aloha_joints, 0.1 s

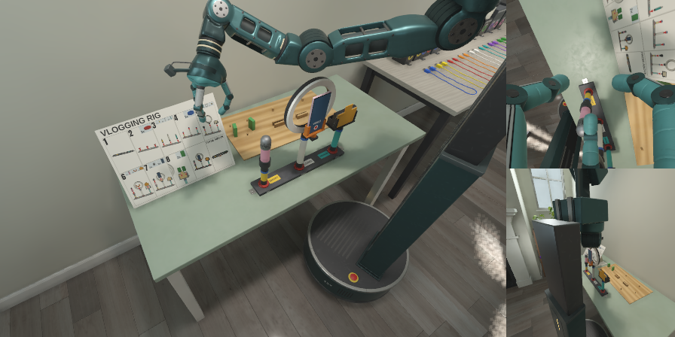R joints -43 72 46 42 -95 119, 490 487 372, 2 12 -99, 43 -90 -10, 56, tips 0 -36 153, 32 18 153, -32 18 153. Torso joints 699. Base. Camera -26 869 846, 44 -49 -76, -74 -67 0
[-0.745, 1.264, 0.801, 0.731, -1.666, 2.074, 0.38, 0.000, -0.036, 0.153, 0.032, 0.018, 0.153, -0.032, 0.018, 0.153, 0.699, 0.000, 0.000, 0.000]

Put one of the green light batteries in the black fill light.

[-0.754, 1.256, 0.825, 0.724, -1.673, 2.087, 0.38, 0.000, -0.036, 0.153, 0.031, 0.019, 0.153, -0.032, 0.018, 0.153, 0.699, 0.020, 0.000, -0.042]
